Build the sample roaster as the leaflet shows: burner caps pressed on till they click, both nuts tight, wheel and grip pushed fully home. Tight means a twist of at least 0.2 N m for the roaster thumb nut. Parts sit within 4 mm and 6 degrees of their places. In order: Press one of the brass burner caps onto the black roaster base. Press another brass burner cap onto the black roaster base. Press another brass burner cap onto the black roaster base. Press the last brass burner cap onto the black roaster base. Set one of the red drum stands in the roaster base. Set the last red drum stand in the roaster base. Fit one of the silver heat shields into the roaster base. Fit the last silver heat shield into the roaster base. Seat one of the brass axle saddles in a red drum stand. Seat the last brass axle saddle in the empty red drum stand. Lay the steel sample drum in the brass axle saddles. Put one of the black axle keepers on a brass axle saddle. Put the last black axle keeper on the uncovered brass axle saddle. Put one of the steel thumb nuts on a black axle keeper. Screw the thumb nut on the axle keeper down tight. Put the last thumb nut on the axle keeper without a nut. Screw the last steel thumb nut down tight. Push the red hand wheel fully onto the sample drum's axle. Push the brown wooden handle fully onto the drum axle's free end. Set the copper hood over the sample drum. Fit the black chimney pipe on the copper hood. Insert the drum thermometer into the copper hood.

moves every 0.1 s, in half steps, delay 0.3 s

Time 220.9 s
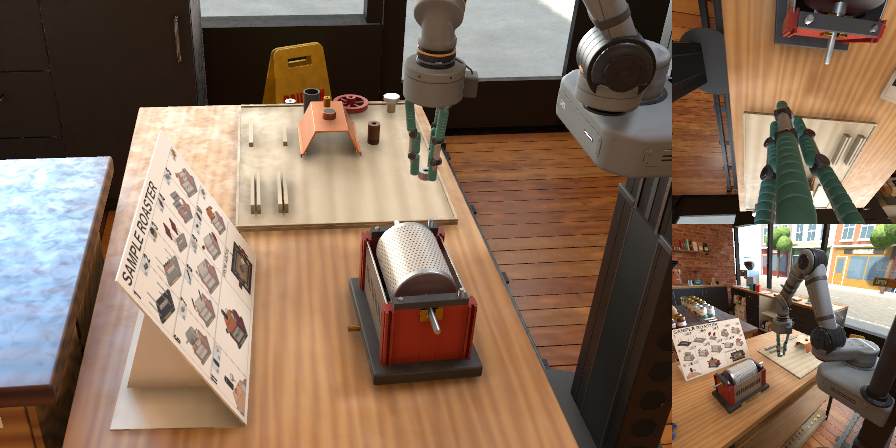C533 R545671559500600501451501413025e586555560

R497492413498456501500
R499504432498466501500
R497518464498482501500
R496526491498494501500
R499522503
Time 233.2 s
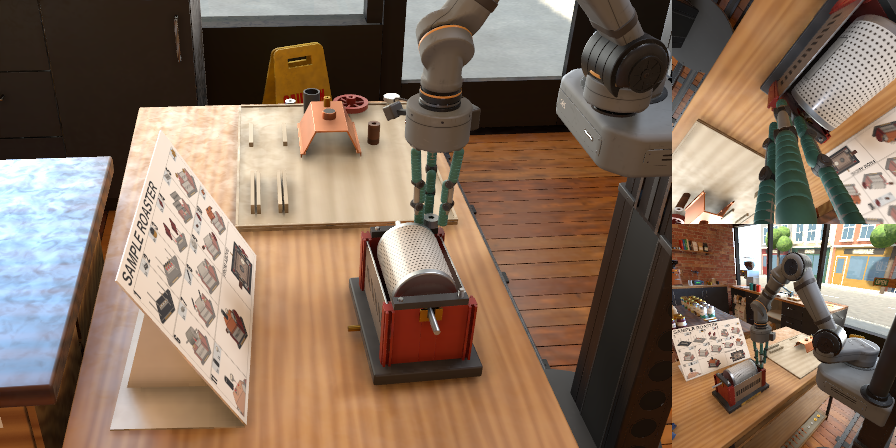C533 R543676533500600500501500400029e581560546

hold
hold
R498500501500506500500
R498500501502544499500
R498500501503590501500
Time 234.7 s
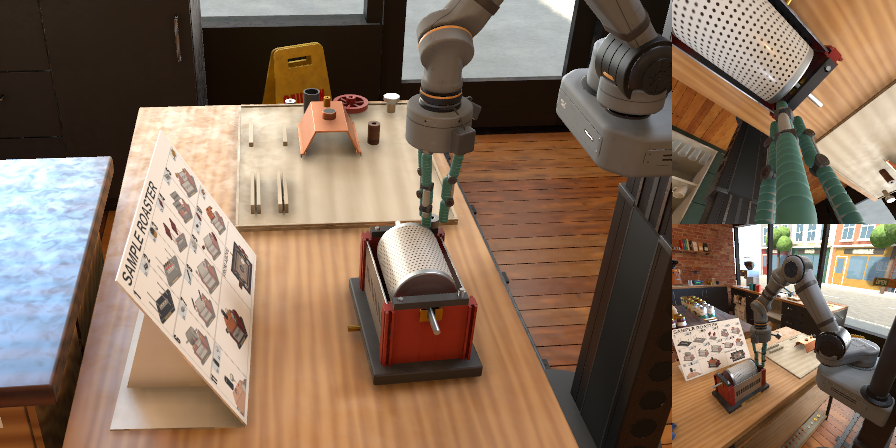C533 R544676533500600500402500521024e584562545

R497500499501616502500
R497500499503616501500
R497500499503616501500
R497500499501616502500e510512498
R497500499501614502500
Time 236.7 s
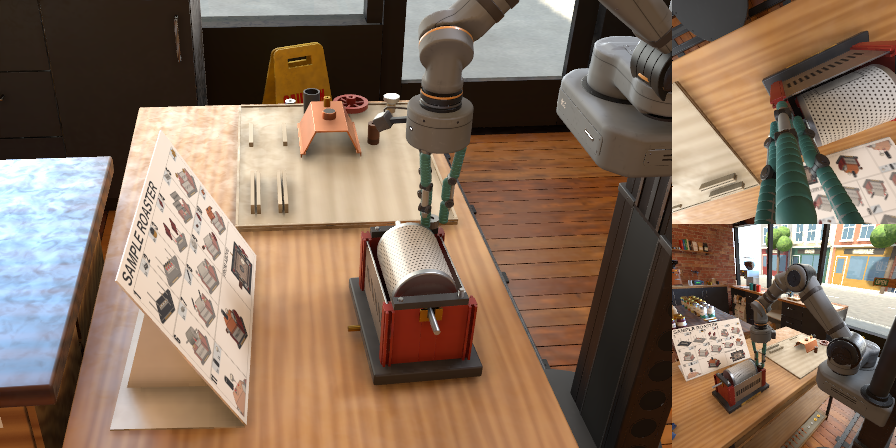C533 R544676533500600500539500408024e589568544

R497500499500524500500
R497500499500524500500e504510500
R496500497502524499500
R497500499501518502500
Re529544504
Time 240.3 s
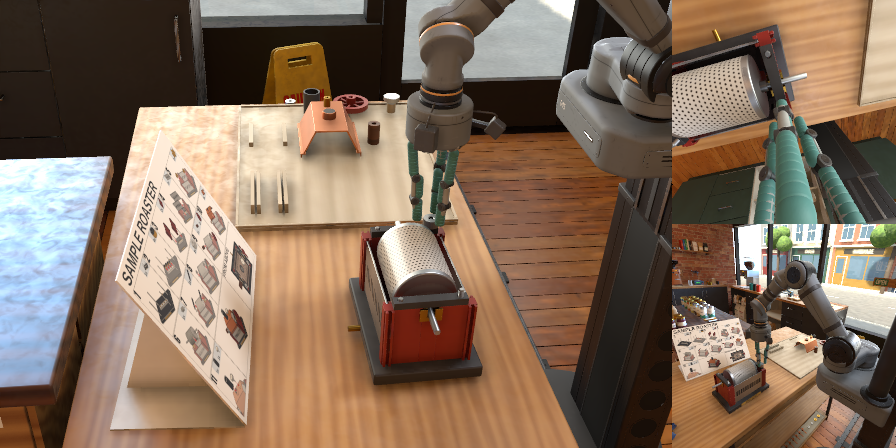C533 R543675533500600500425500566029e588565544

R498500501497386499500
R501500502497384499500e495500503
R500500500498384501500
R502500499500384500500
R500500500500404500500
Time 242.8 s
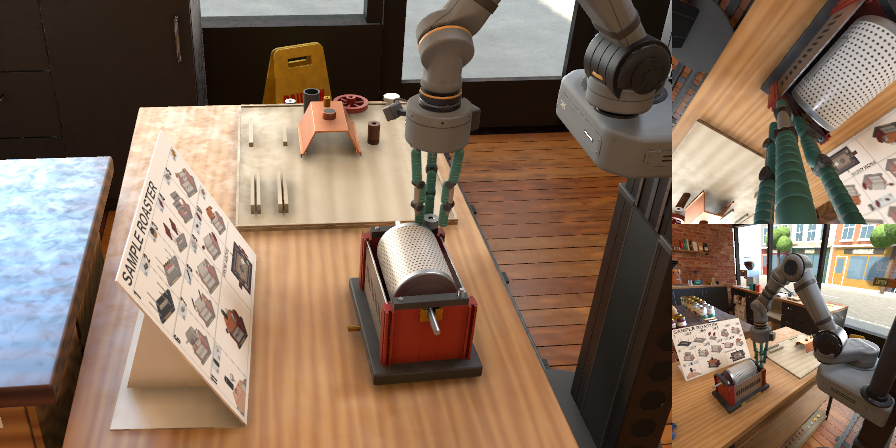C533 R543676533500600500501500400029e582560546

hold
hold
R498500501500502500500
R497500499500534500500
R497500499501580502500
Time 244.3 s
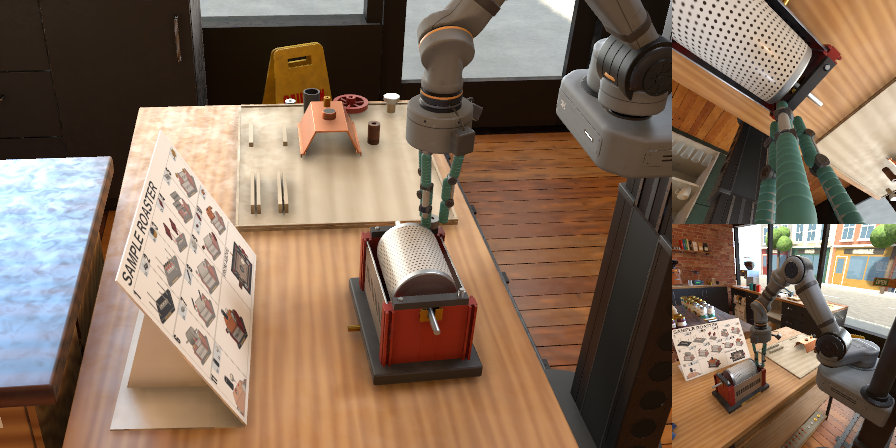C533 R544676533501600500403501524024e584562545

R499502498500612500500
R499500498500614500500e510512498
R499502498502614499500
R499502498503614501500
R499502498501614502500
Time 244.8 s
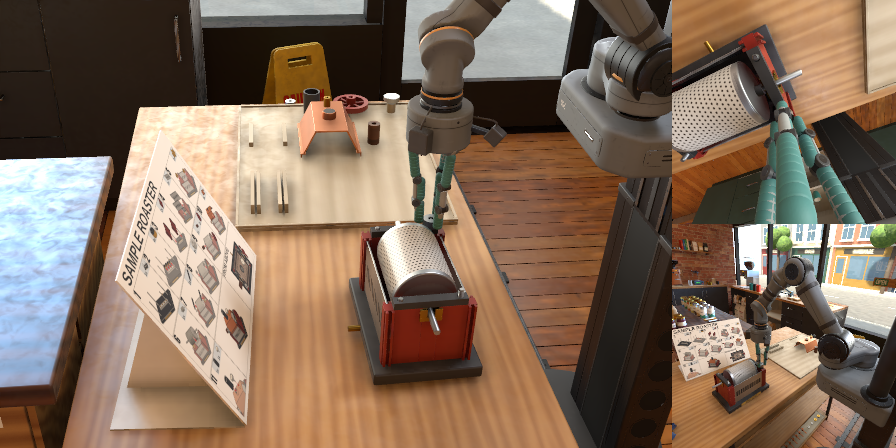C533 R544676533501600500476500597024e586564544

R499500498500614500500
R499500498500612500500
R499502498500612500500
R499502498502614499500
R499502498502614499500e508512498
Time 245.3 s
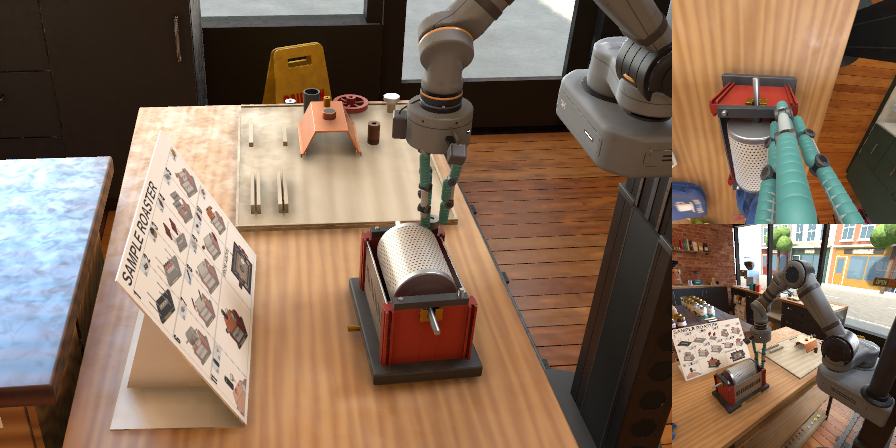C533 R544677533501600500575500567024e587565544

R499502498503612501500
R499500498503612501500
R499500498503614501500
R499500498500614500500
R499500498500614500500
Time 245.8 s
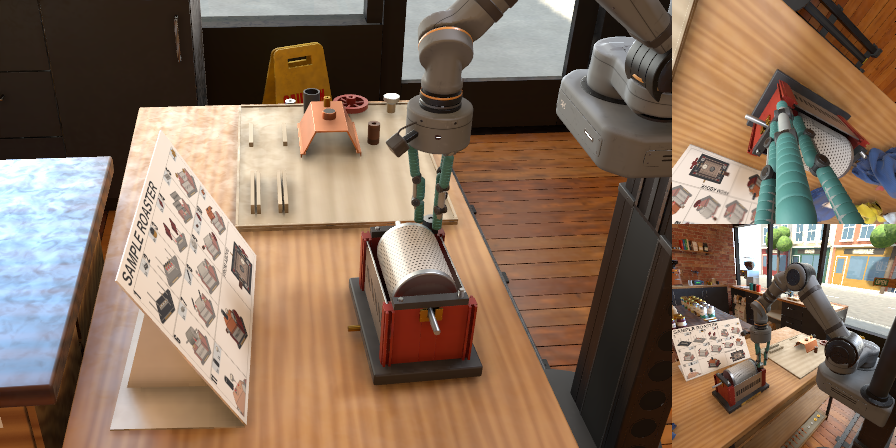C533 R544677533500600500597500476024e588567544

R499500498502612499500
R499500498502584499500
R499500498500544500500
R499500498500524500500e509512500
R498500496500518500500
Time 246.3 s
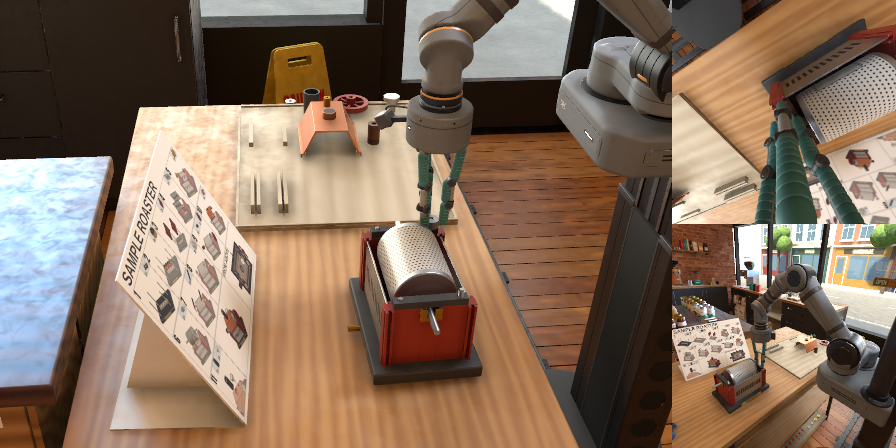C533 R544677533500600500526500403024e589568544

R499500498500512500500
Re529542506
Re525534506
Re522530505
Re522530505
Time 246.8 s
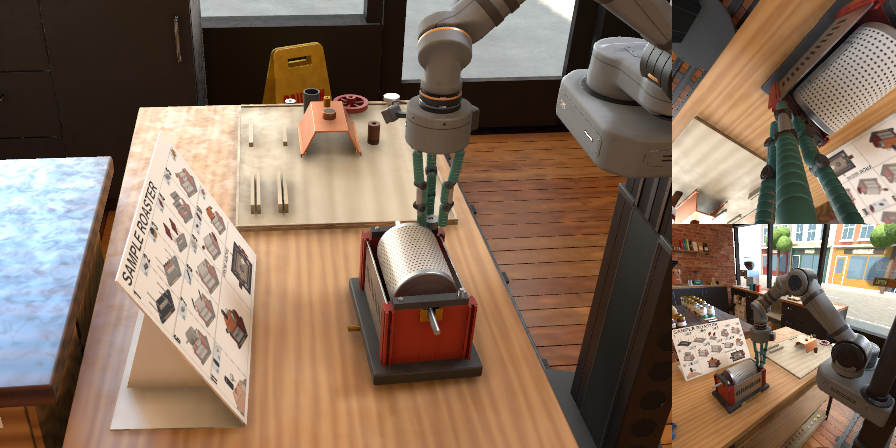C533 R544677533501600500506500400024e591572544

hold
hold
R499502498501500502510
R499502498501500502505e520534504
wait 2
R498498501500476500500e496486497
R500492500498436501500e489472496
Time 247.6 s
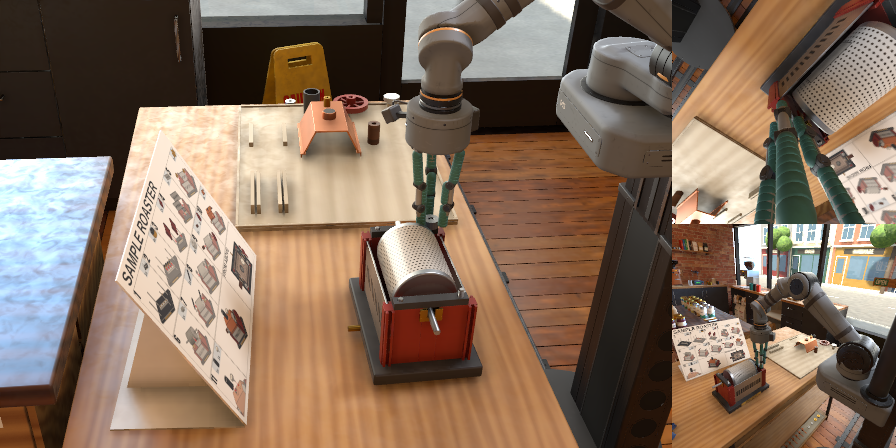C533 R544677533500600500506500400029e594576545

R500490500498412501500
R500492500498404501500
R501496502499402498500
R502498499499404498500
R500504500500402500500
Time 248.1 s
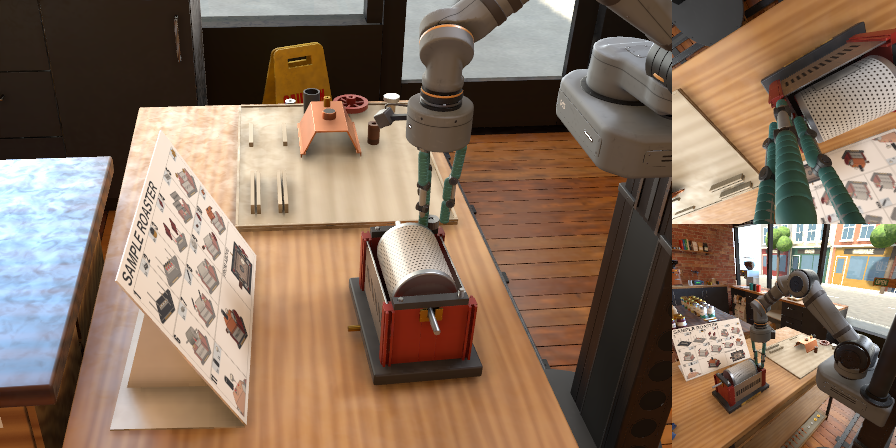C533 R543675533500600500553500415029e593571544

R502510499498402501500
R500510500498426501500
R500506500500464500500
hold
hold
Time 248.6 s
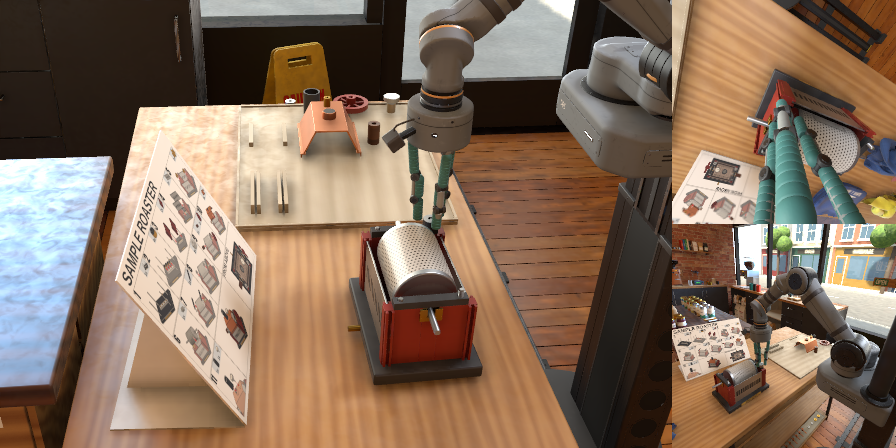C533 R544676533500600500600500491029e591570544

R500498500500502500486
hold
R498500501
hold
hold
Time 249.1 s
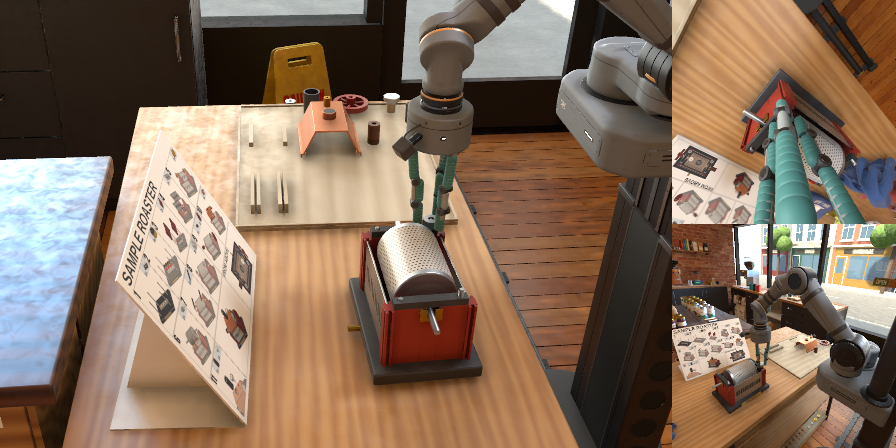C533 R544677533500600500600500499027e591570544

hold
R499500498500502500500
R499500498500514500500
R499500498500528500500
R499500498500536500500
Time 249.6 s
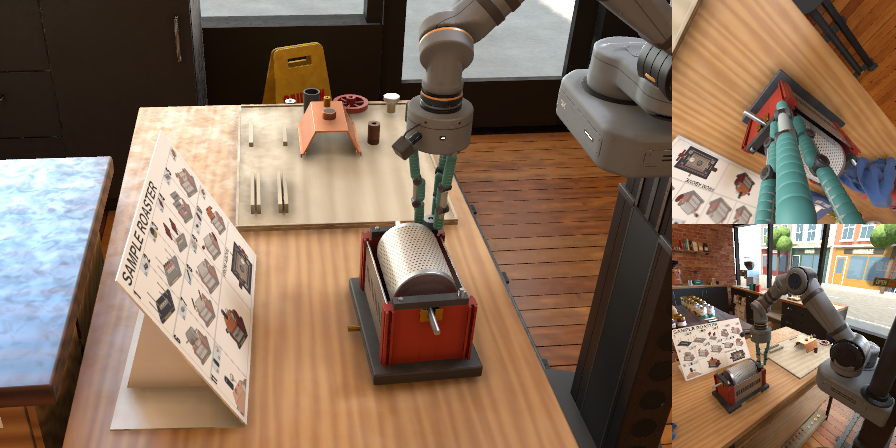C533 R544677533500600501600500499024e591570544

R499502498500536500500
R499502498500536500500e504508500
R499502498500536500500
R499500498500536500500
R499500498500536500500
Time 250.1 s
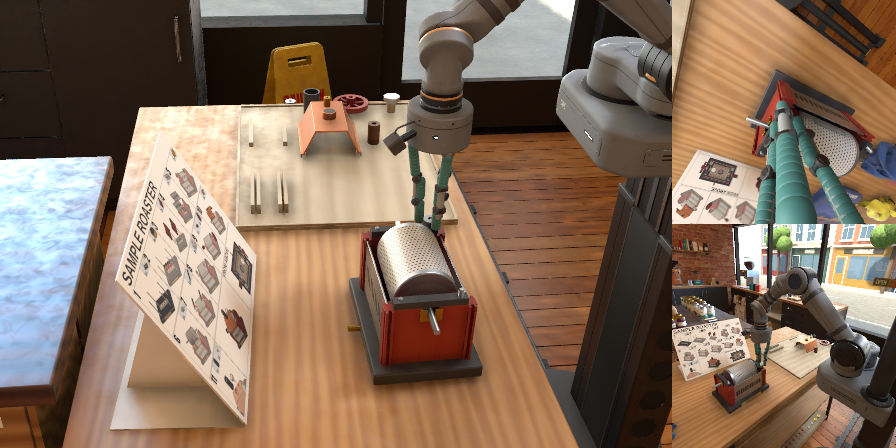C533 R544677533500600500596500472024e591571544

R499500498500536500500
R499500498500536500500
R499500498500536500500
R499502498500536500500
R499502498502536499500
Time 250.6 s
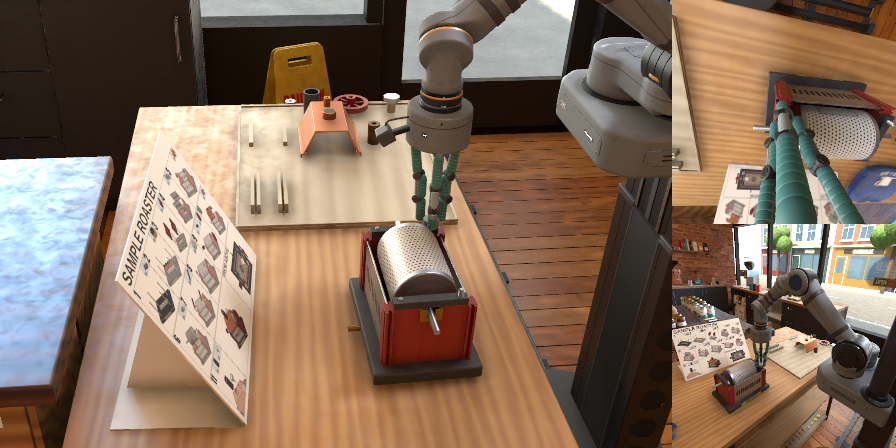C533 R544677533500600500581500441024e591571544

R499502498502534499500
R499502498500526500500
R499502498500518500500
R499500498500514500500
R499500498500514500500
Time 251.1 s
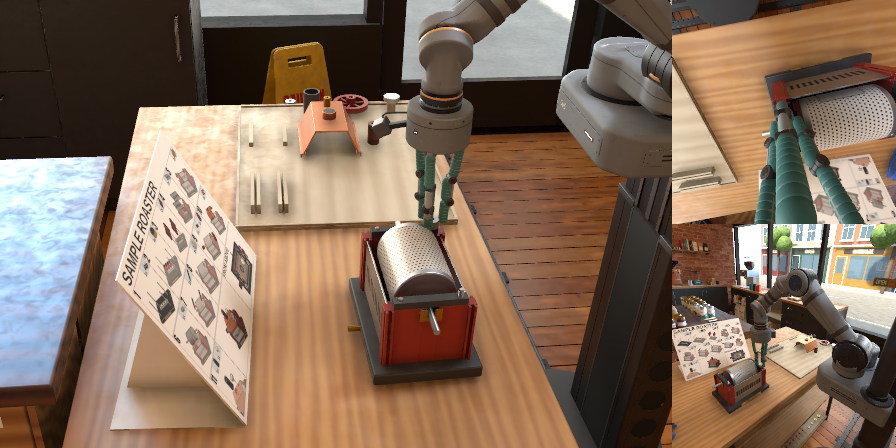C533 R544677533501600500558500419024e591571544

R499500498500514500500
R499500498500514500500
R499502498500514500500
R500500500500500500500
hold
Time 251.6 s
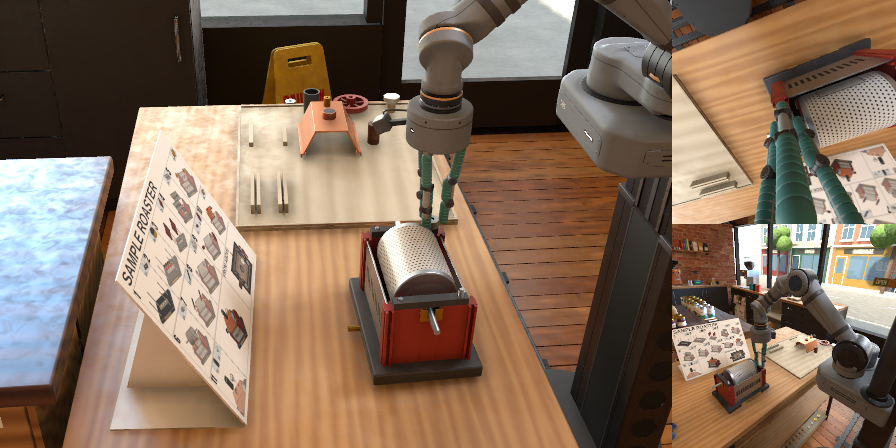C533 R544677533501600500548500412024e591571544

hold
hold
hold
R500500500500500500510
R500500500500500500507
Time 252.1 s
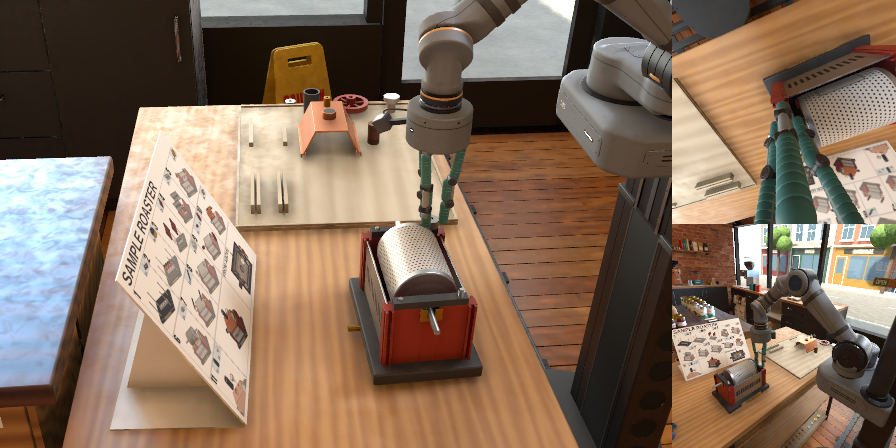C533 R544677533500600500547500412024e592571544

hold
hold
hold
R500496500
R500488500
R500478500
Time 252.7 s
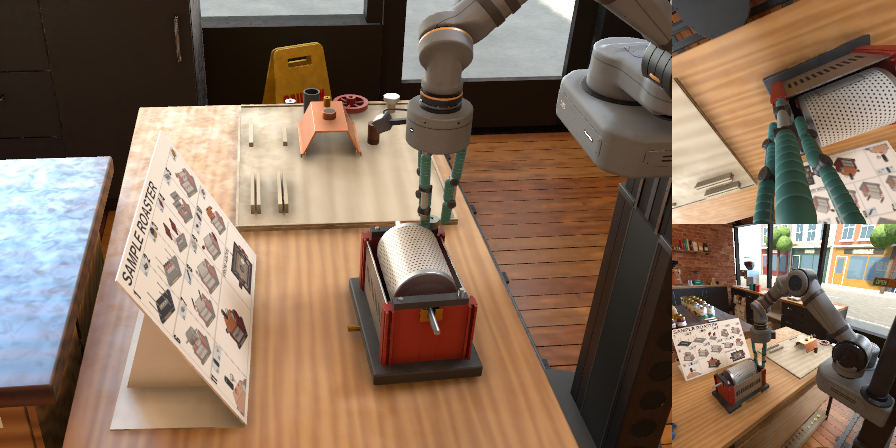C533 R544677533500600500547500412031e592571544

R500468500
R499464498
R500468500
R500478500
R500490500
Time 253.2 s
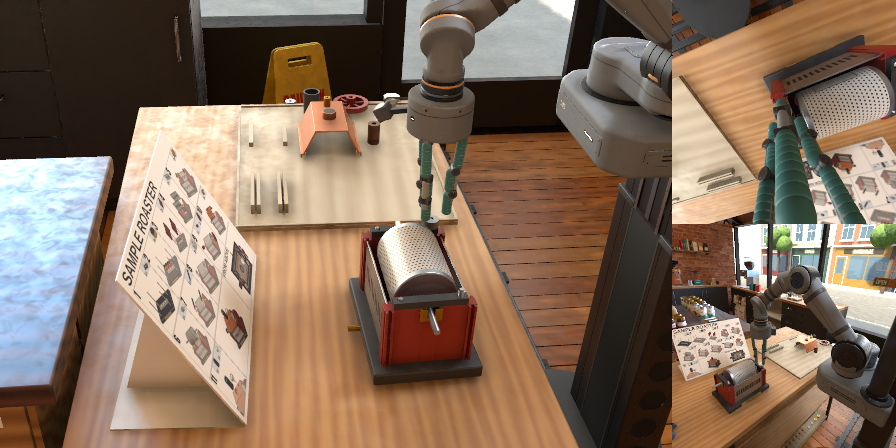C533 R544671533500600500547500412031e593569544

R500496500
hold
hold
hold
B500497500
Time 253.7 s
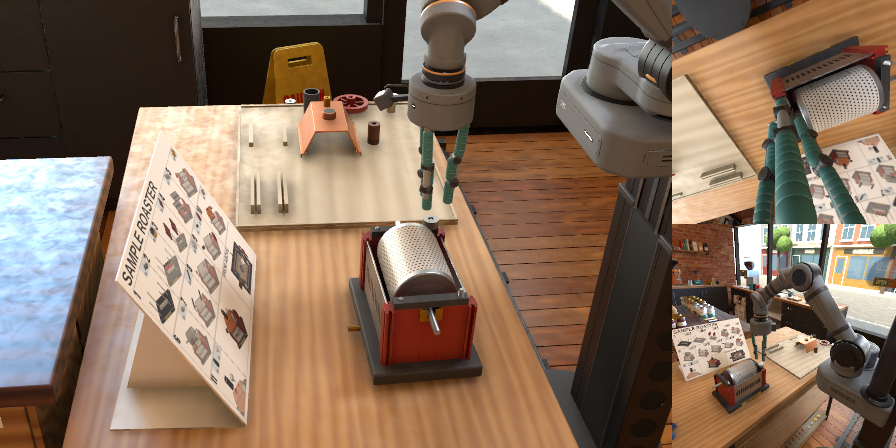C533 R544667533500600500547500412031e594567545

B500489500
B500478500
B500467500
B500457500
B500449500
B500443500
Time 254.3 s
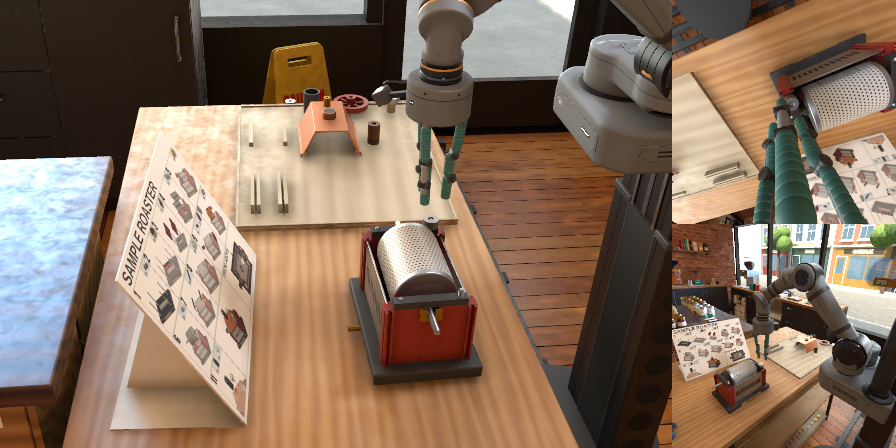C533 R543667539500600501547501412031e594567549

B500439500
B500436500
B500435500
B500437500
B500440500
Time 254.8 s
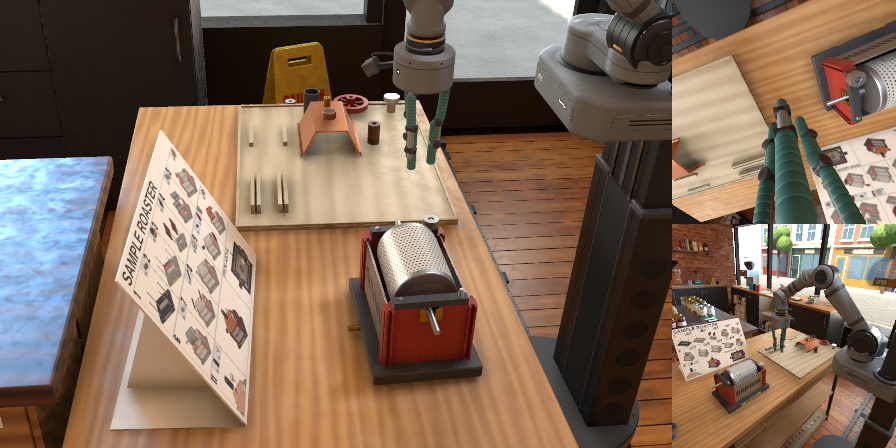C533 R540667574500600500547500412031e590567585

B500445500
B500452499
B500460499
B500469500
B500479501
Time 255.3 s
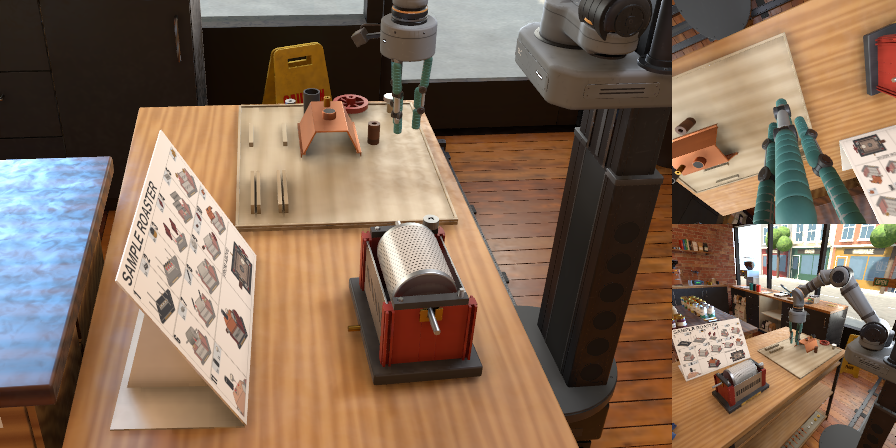C533 R536667606501600500547500412031e587567617

B500490500
hold
hold
hold
hold
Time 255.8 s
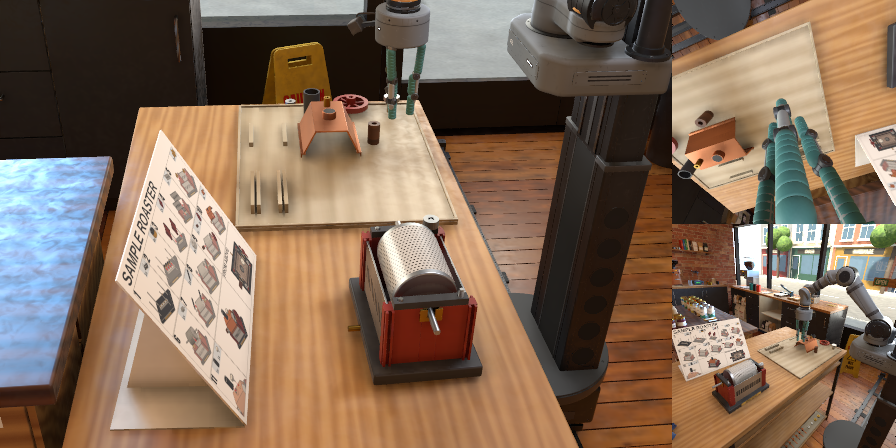C533 R536667616501600500547500412031e586567627

hold
hold
hold
R492504515500494500500
R482506537500486500500
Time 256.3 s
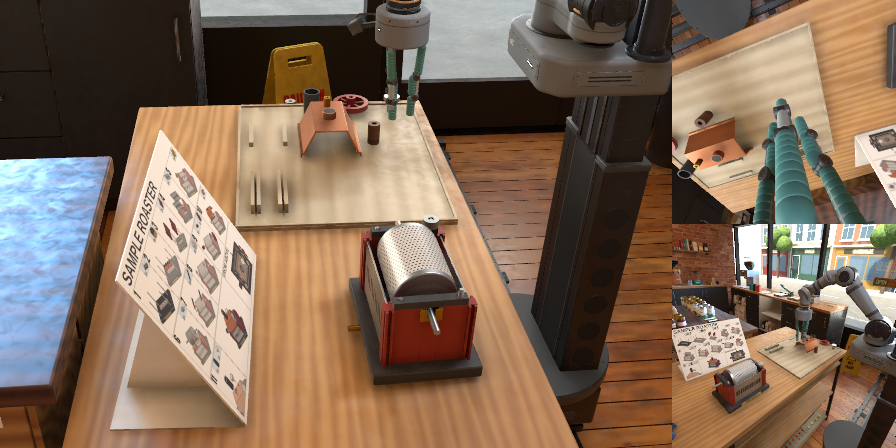C533 R536667616500600500547500412031e586567627

R470512563500474500500
R460516580500466500503
R453518593498462501500
R452520595498460501504
R453520597500460500500
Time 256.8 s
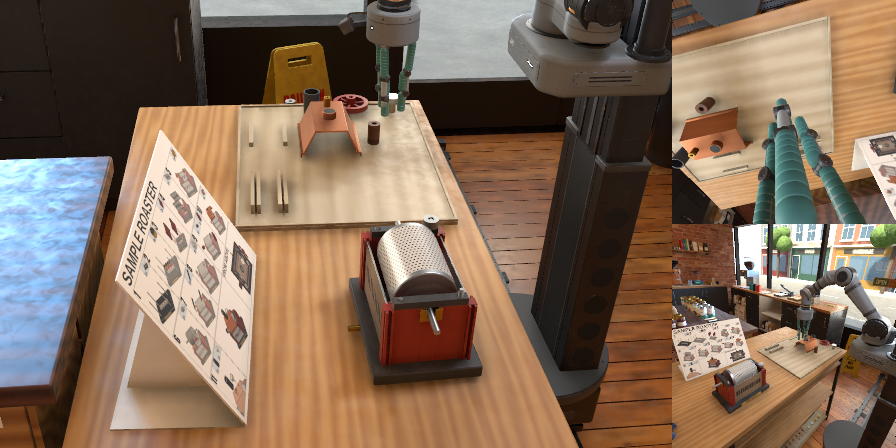C533 R531669626500600501560500420031e583567631

R450518596500458500500
R450518596500458500500
R451520598501458502503e452528553
R453520597499460503500e454532557
R452518595499460503500
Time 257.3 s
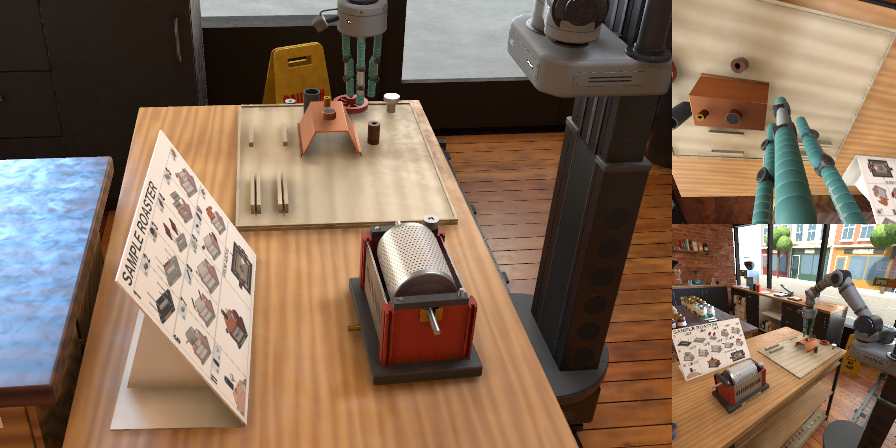C533 R516674655501600500588499452036e566572647

R450518596499458503500
R450520596501460502503
R451520598501460502500
R452520595499458503500
R452522595499460503500
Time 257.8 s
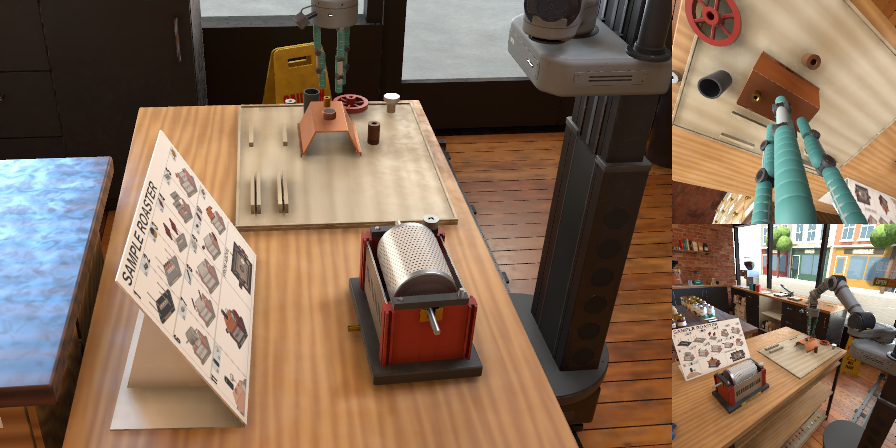C533 R502680682501600500599499489042e551580664

R452524595501460502503
R452526595501460502500
R451530594499460503500
R453538593499460503500
R455544587499462503500
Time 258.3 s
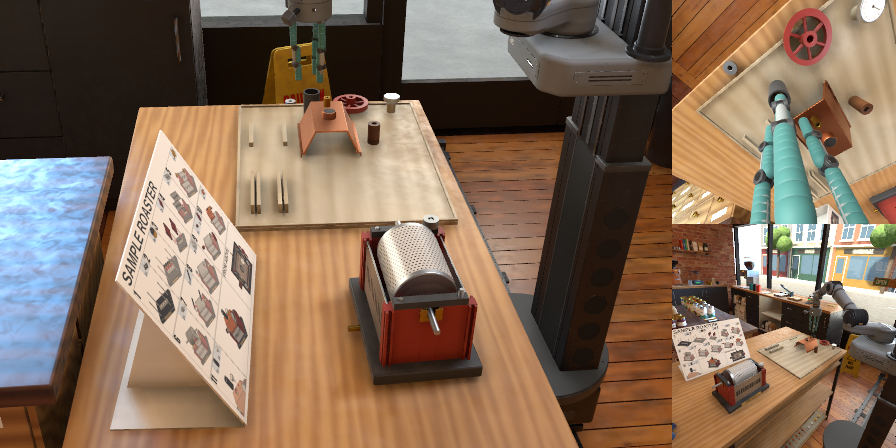C533 R491685706502600501597498524045e540588680

R462548571500470504500
R473550550500480504503
R483542525502488504500
R491534509502494504500
R496522500
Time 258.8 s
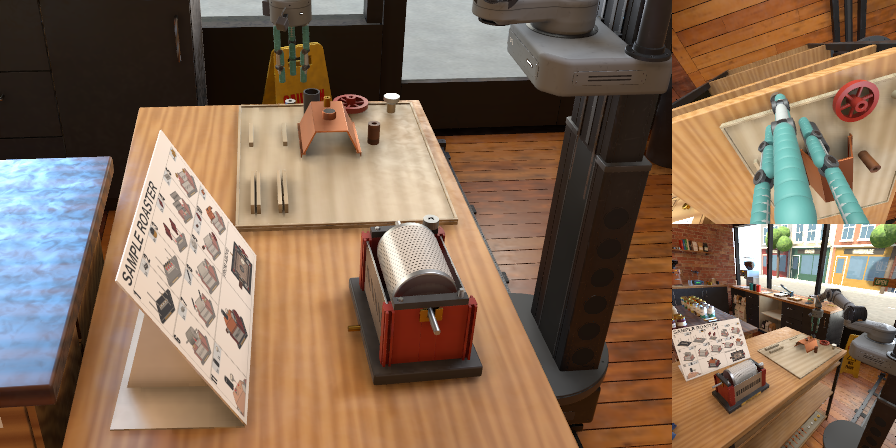C533 R479697729502600500584498554045e528604701

R497512499
hold
R499502498
hold
hold
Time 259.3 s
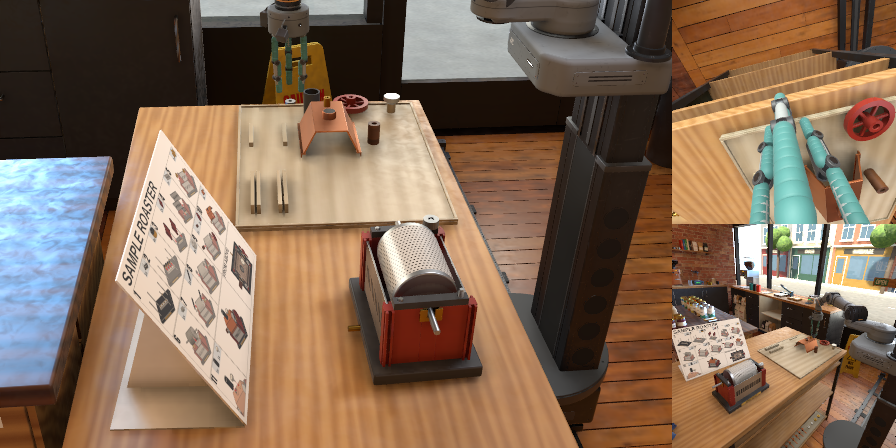C533 R478704731500600501582499558048e527611705

hold
hold
R500504500500500500483
R501510497
R500516496e500514496
R501518493497502499500e503518496
